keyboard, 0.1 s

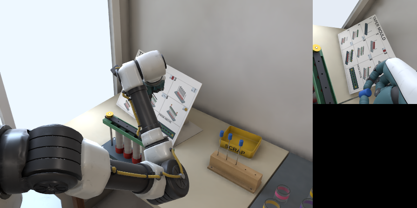R -17 615 919, 2 100 3, 0 -3 100, 3, tips 17 34 106, 18 58 108, 7 45 63, -10 43 55, -22 42 50. Base. Camera 1729, 1 56 83, 100 -1 0

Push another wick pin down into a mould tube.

> x3
